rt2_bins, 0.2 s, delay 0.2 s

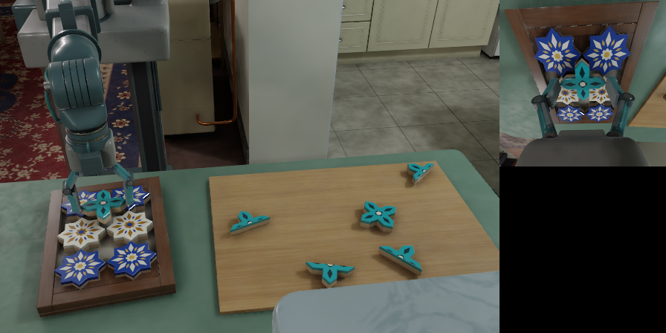R 645 100 62, 0 0 -100, -10 99 0, 77. Camera 1363 269 637, -80 10 -59, 13 99 0

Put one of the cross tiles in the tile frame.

0 128 128 124 128 128 128 76
